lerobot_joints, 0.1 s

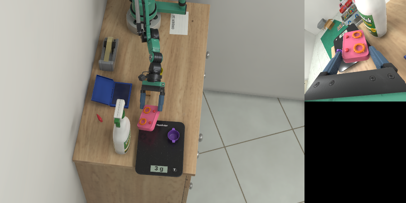R joints -16 38 152 -23 35 -127, 457 89 91, 85 1 -53, -23 -90 -38, 64. Camera 1365 193 1698, -50 -6 -86, -12 99 1
{"j1.pos": -15.9, "j2.pos": 37.6, "j3.pos": 151.6, "j4.pos": -22.6, "j5.pos": 35.2, "j6.pos": -126.6, "grip.pos": 84}

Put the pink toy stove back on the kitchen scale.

{"j1.pos": -15.7, "j2.pos": 40.9, "j3.pos": 151.4, "j4.pos": -21.3, "j5.pos": 34.4, "j6.pos": -136.7, "grip.pos": 78}
